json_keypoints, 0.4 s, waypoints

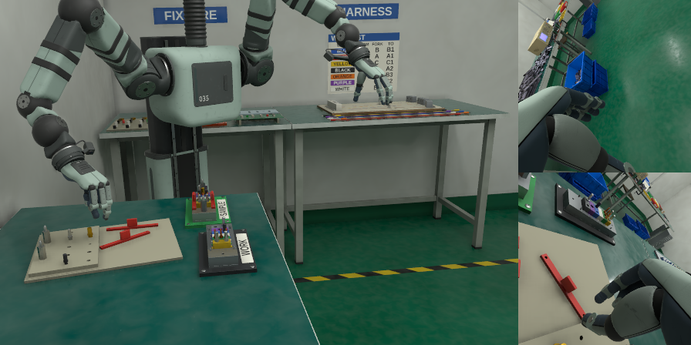R 379 -483 71, 8 3 -100, 96 27 9, 8, tips 12 25 105, 13 53 105, 5 37 62, -8 34 55. L 481 289 236, 0 0 -100, -100 0 0, 81, tips 13 10 103, 18 -89 104, 3 -89 105, -11 -90 102. Base. Camera 1299 -836 416, -73 63 -27, 66 75 -3
{"right": {"points": [369.4, -486.4, 190.4, 366.0, -486.5, 69.6, 392.5, -479.2, 72.0], "thumb": [12.2, 25.0, 104.9], "index": [13.0, 53.5, 105.3], "middle": [5.5, 36.7, 62.2], "ring": [-8.2, 33.6, 55.2]}, "left": {"points": [481.3, 288.8, 355.6, 430.8, 288.8, 235.7, 531.4, 288.8, 235.6], "thumb": [12.6, 10.3, 103.3], "index": [17.7, -89.0, 104.3], "middle": [3.4, -89.5, 105.3], "ring": [-10.5, -90.1, 102.1]}, "base": [0.0, 0.0, 0.000]}

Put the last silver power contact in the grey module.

{"right": {"points": [324.3, -531.8, 180.4, 320.5, -532.7, 59.7, 347.2, -527.1, 61.9], "thumb": [12.4, 25.8, 104.5], "index": [12.9, 53.8, 105.3], "middle": [5.4, 36.6, 62.2], "ring": [-8.2, 33.6, 55.3]}, "left": {"points": [481.3, 288.7, 355.7, 430.9, 288.7, 235.7, 531.5, 288.7, 235.6]}, "base": [0.1, -0.2, 0.000]}
